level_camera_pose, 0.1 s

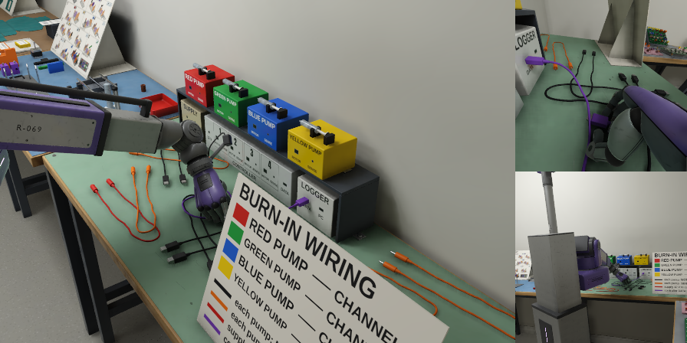R -63 733 1016, 47 88 4, 9 -1 -100, 10, tips 17 27 104, 18 68 104, 6 36 87, -8 31 78, -18 32 71. Base. Camera 1530, 0 51 86, 100 1 0
R484683504547588504509499400010t500500500i500500500m500500500r500500500l500500500 B500500500

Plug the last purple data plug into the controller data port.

R484685504547588504509500400010i500500501m500500499
